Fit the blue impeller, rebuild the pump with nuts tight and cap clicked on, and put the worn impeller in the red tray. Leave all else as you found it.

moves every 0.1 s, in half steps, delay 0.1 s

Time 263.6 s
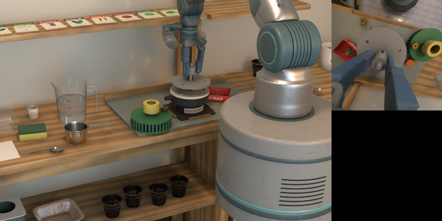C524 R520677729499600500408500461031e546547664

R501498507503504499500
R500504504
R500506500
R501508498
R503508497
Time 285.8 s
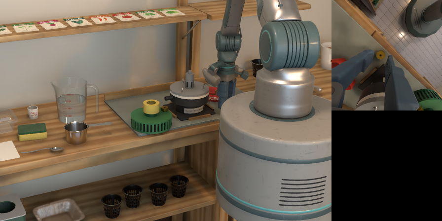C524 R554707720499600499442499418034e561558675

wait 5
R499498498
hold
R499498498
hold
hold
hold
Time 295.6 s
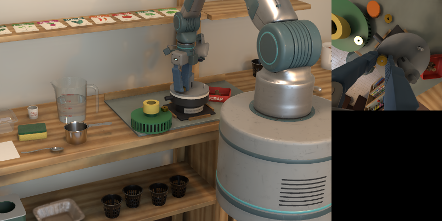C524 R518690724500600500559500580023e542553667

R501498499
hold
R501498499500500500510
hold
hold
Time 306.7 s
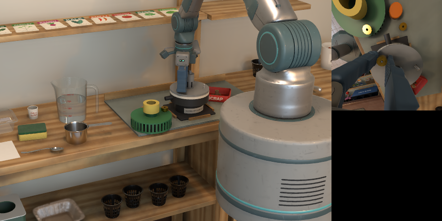C524 R516691724500600500522500598023e541554667

R509498491498592501510
R505498494500546500500
hold
hold
R499496502500474500500
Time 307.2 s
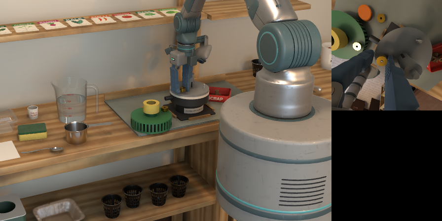C524 R518691723500600501575499566033e542553667

R498496506500428500500
R493496510500394500500
R490498507500384500500
R487498501500384500500
R485496499500384500500
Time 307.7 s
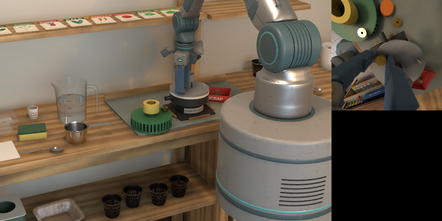C524 R517691725500600500520500598033e541554667

R486496496500382500500
R488498491502382500500
R491498487502384501500
R494496485500384500500
R497496487500384500500
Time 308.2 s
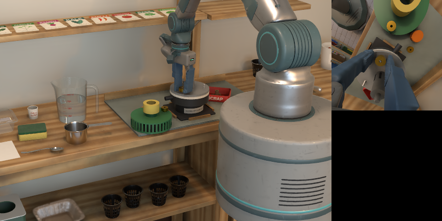C524 R513691724500600500424500564033e539555666

R499496485500384500500
R503498487500410500496
R506498492500454500500
R506498499500488500485
hold
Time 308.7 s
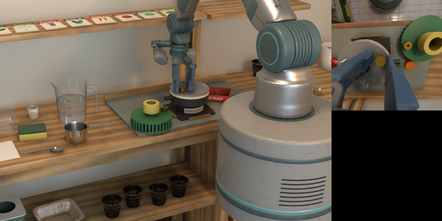C524 R512691721500600500401500486029e538553665

R502496498
hold
R502496500500526500500
R503496507500572500500
R503496508500604502500
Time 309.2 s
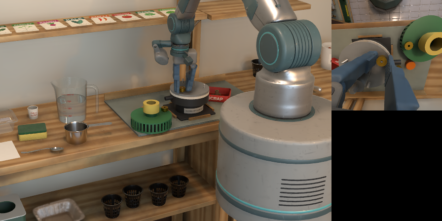C524 R513691721500600500400500493023e539553665

R507496509500614500500
R509496508500616500500
R511496508500616500500
R512496505500616500500
R513496502500616500500
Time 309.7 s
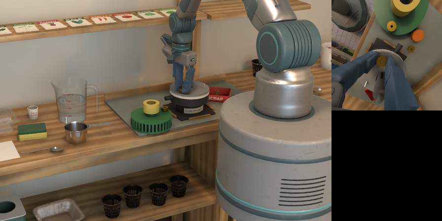C524 R514691724500600500441500581023e540554667

R513496499500616500500
R515496497500616500500
R514496494500616500500
R512496491500616500500
R509496491498592501500
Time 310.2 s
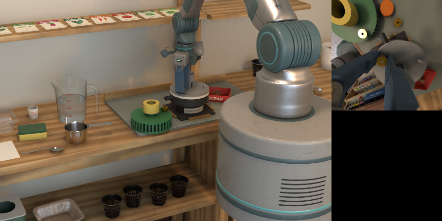C524 R517691724500600500542500591023e541554667

R505496494498546501500
hold
hold
R503496497500500500510
hold
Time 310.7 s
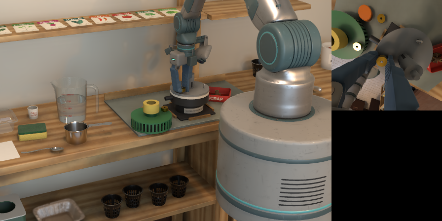C524 R518691724500600500575500566023e542553667

hold
hold
R501498498500492500500
R497498503500452500500
R495498509500408500500
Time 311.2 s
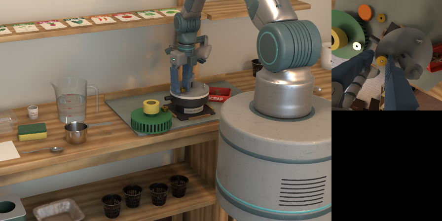C524 R518691723500600500574500567033e542553667

R491498508500386500500
R489498504500384500500
R487496500500384500500
R486496499502384500500
R489498493502384500500
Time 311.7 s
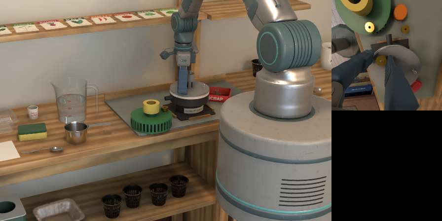C524 R515691725500600500488500599033e540555667

R489496488500384500500
R491496488500384500500
R494496486500384500500
R497498485501384502500
R500496485501392502496
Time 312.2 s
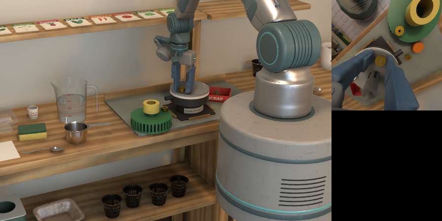C524 R512691723501600500407501538033e538554666

R504498489500430500500
R506498496500474500487
R506498499500496500500
hold
hold
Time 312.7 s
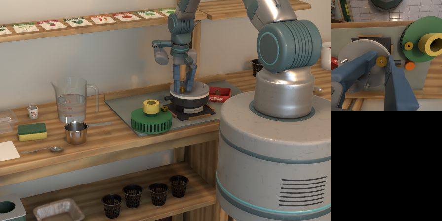C524 R513691721500600500401500486024e539553665

R502496498500508500494
R502496502500548500500
R503496508500590500500
R504496510500612500500
R508496509500616500500
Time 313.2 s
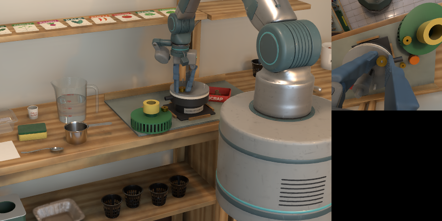C524 R513691722500600500402500519023e539554666

R509496507500616500500
R512496506500616500500
R513496504500616500500
R513496501500616500500
R513496498500616500500
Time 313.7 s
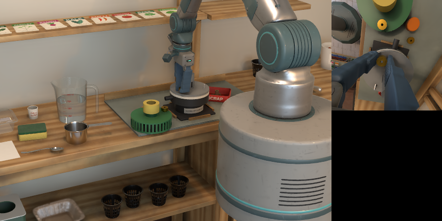C524 R515691724500600500469500595023e540554667

R515496495500616500500
R513496493500616500500
R512496492498610501510
R508496493498570501500
R504496496500526500500
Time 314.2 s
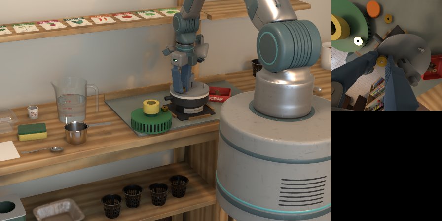C524 R518691724500600500567500574023e541553667

hold
R500498497500492500500
R497498503500452500500
R496498507500410500500
R491498508500386500500
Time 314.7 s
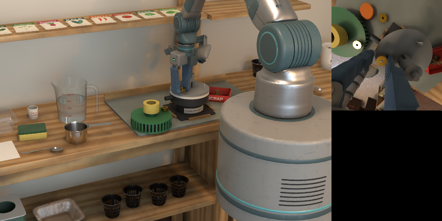C524 R518691724500600500566500575033e542554667

R489498504500382500500
R487496500500384500500
R486496499502384500500
R487500492502384500500
R489498488502384501500
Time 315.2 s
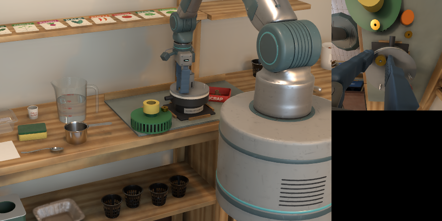C524 R514691725501600500467500594033e540555667

R492496486500384500500
R494496486500384500500
R497496485500384500500
R500496485500390500496
R504498489500430500500
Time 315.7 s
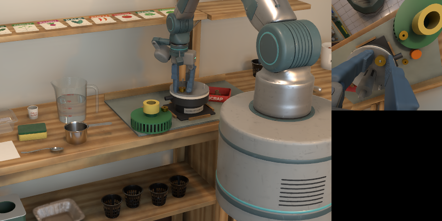C524 R512691722500600500402500517033e538554666

R506498496500474500485
R506498499
hold
hold
hold
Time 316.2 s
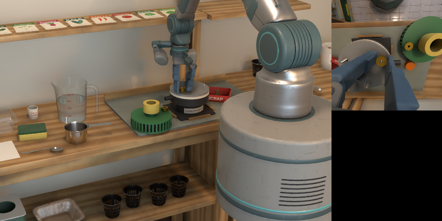C524 R513691721500600500401500486024e538553665

hold
R502496500500508500500
R501496504500548500500
R503496508500590502500
R506496508500612502500
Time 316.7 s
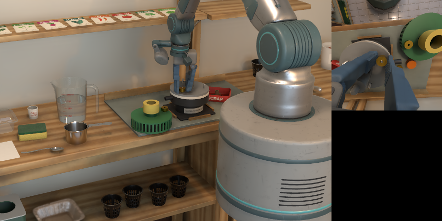C524 R513691721500600500400500492024e539554666

R508496509500616500500
R509496507500616500500
R511496505500616500500
R511496502500616500500
R513498501500616500500
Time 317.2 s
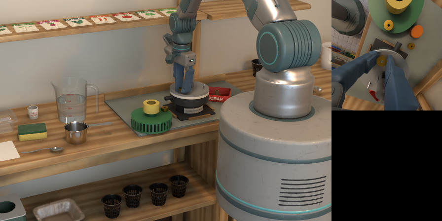C524 R514691724500600500450500586023e540554667

R513498498500616500500
R513498495498616500500
R513498492498616500500
R512498492498610501500
R508498493498570501500
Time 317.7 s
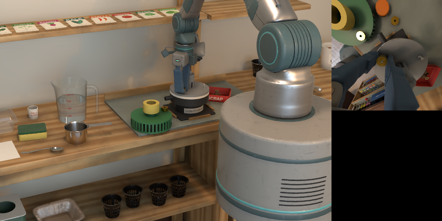C524 R517691724500600500551500586023e541554667

R503498495500526500500
hold
hold
R503498497500500500510
hold
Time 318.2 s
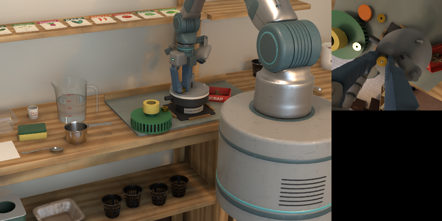C524 R518691723500600500575500566023e541553667

hold
hold
R501498498500490500500
R497498503500452500500
R495498509500410500500
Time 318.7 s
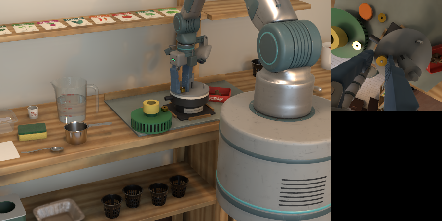C524 R518691723500600500574500568033e542553667

R491498508500388500500
R489498504500382500500
R485498500501382502500
R484500500500382502500
R485500494498382500500
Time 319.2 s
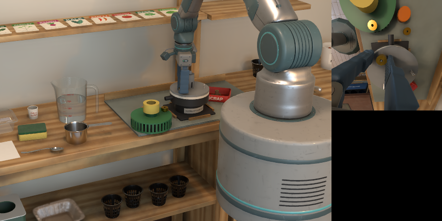C524 R515691725500600501478499597033e540555667

R489498490500382500500
R492498486500384500500
R494498483500384500500
R498498482500384500500
R500498485500390500496
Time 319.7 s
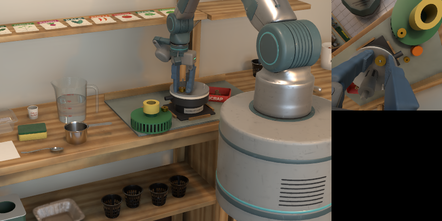C524 R512691722500600500404500528033e538554666

R504498489500430500500
R508498494500474500485
hold
hold
hold
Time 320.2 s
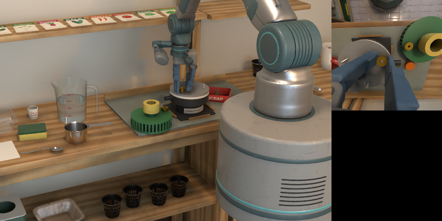C524 R513691721500600500401500486023e539553665

R500498498500508500500
R502498502500546500500
R503498506500588500500
R506498508500610500500
R508498509500612500500
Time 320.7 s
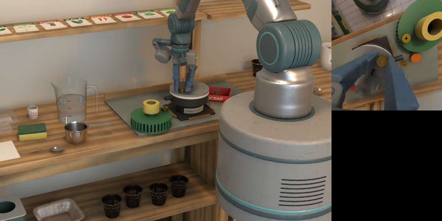C524 R513691722500600500404500528023e539554666

R509498507500612500500
R511498505498612501500
R511498503500612500500
R513498501500604500500
R509498499500568500500
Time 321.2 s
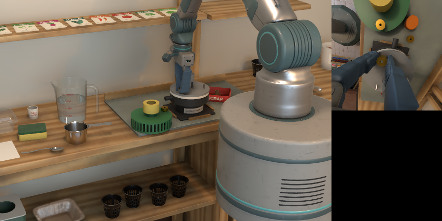C524 R515691724500600500473500596023e540555667

hold
hold
hold
R506498498500530500500
R508498497500562500500
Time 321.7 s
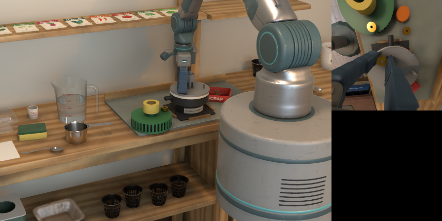C524 R515691724500600500495500600023e540554667

R510498496498576500500
R509498495498570500500
R507498496500544500500
R505498496500518500500
hold
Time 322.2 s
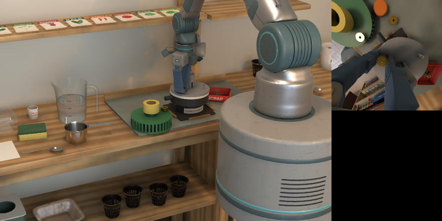C524 R517691724500600500547500588023e541554667

hold
R503498496500498500510
hold
hold
hold
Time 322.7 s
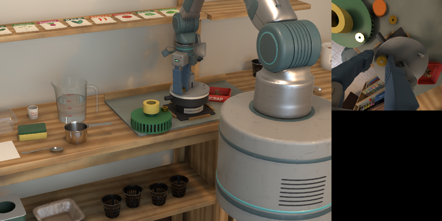C524 R517691724500600500547500588033e541554667

R501498497500492500500
R496498502500450500500
R492498506500406500500
R486498503500382500500
R484498501500378500500
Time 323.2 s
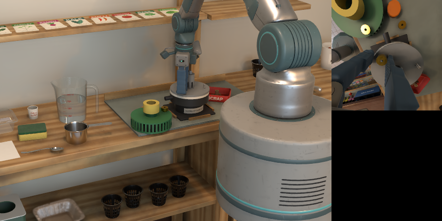C524 R516691725500600501506499600033e541554667

R484500495498376500500
R488498490500378500500
R490498485500380500500
R491498486500380500500
R497498485500380500500
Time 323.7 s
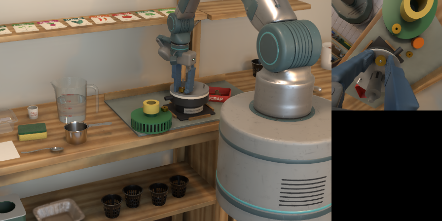C524 R512691723500600500413500549033e539555666

R501498482500388500496
R506498487500428500500
R508498494500472500485
hold
hold
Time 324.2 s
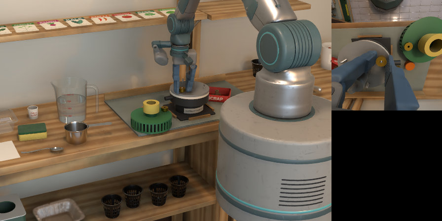C524 R513691721500600500401500486025e538553665

hold
R502498500500506500500
R502498502500528500500
R503498504500550500500
R504498506500562500500
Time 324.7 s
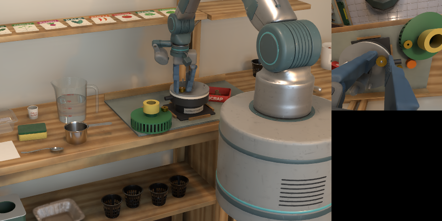C524 R513691721500600500400500499024e539554666

R504498506500562500500
R505498503500540500500
hold
hold
hold
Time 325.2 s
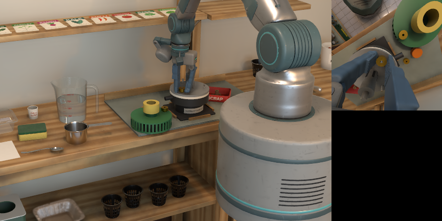C524 R513691722500600500406500533024e539554666

R504498501500520500500
R505498502500540500500
R506498504500548500500
R507498501500546500500
R504498500500530500500
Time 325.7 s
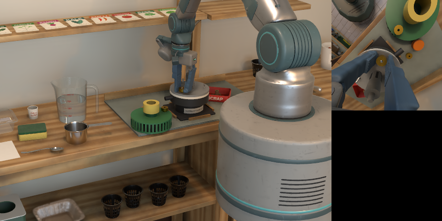C524 R513691723499600500418500557024e539554666

hold
R503498497
hold
R503498497500504500500
R506498500500530500500
R507498502499558498500
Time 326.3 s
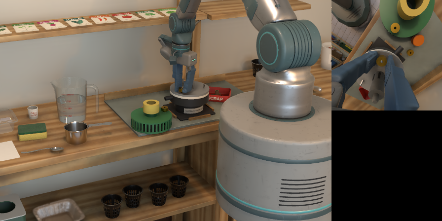C524 R513691723499600500424500565023e539554666

R510498504499574499500
R510498503500572500500
R509498501500548500500
hold
hold
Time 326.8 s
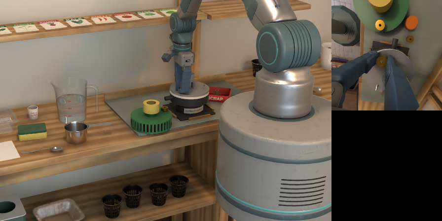C524 R514691724500600500467500594024e540555667

hold
R503498497500502500490
hold
R503498497500506500500
R505498497500516500500
R505498497500518500500
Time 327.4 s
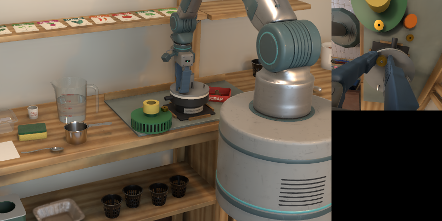C524 R515691724500600500469500595023e540555667

R505498497500512500500
hold
hold
R503498497500504500510
hold
hold
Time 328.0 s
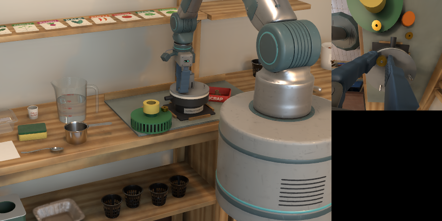C524 R515691724500600500476500597023e540554667

hold
R503498497
R502498500
R501496504
R501490504
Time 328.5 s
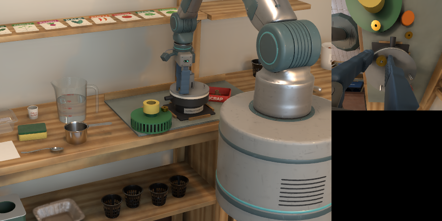C524 R515691724500600500478500597034e540555667

R500480502
R500460498
R500448498500498500500
R500454498500490500500
R496474499500478500500
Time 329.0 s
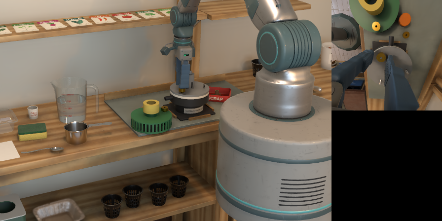C524 R515684725500600500477500597034e541551665

R491490502500458500500
R486500504500438500500
R484504502500424500500
R483506502500418500500
R483506502502414501500
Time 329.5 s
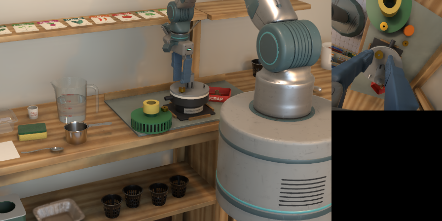C524 R512682726500600500438500578034e540551664

R483506502501414501500
R482506502500414500500
R482506504500414500500
R482506503502414499500
R484504502502414500500
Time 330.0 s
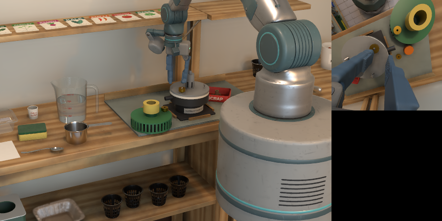C524 R506684727500600499401500511034e537554665

R484504501500414500500
R483506503500416502500
R481506504499416502500
R483506502500414500500
R482506503502414501500
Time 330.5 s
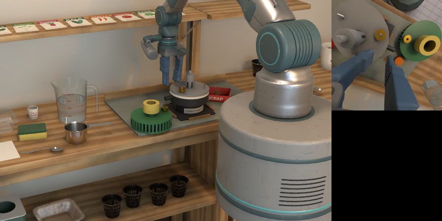C524 R501687728500600499422500438034e534558666

R483506502501414501500
R483506504500414500500
R482506504502416499500
R484514502502420499500
R486524500500428500500
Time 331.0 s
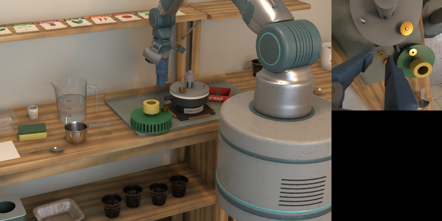C524 R496689730500600500489500401034e531562666

R492540500500448500500
R494554501500468502500
R499562498
R502558499502496501500
R503542499
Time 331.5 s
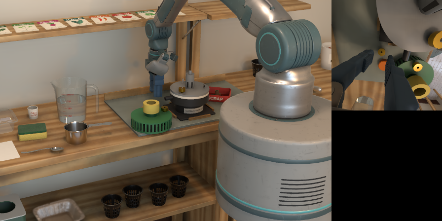C524 R493701730500600499530499405034e528572669

R503524499
R503510499
hold
hold
hold
